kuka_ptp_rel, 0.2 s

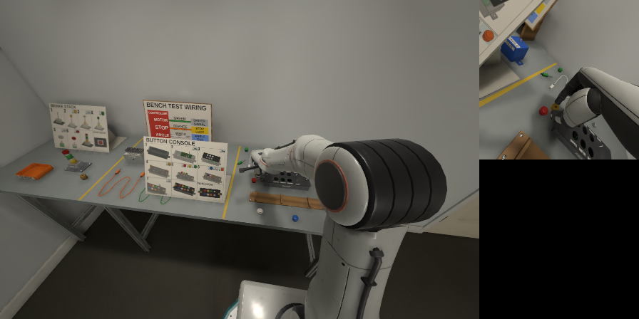R joints -15 14 119 -69 3 65, 662 166 935, 16 -2 -99, 95 26 15, 7, tips 21 46 177, 23 84 179, 10 64 89, -15 60 80, -31 60 73. Torso joints 504. Base. Head 8 41. Camera 25 169 1578, 75 11 -66, 14 -99 0

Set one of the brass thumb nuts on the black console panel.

PTP_REL {A1 0.74, A2 0.04, A3 -1.57, A4 7.37, A5 5.19, A6 -6.44}
GRIP(0.0)
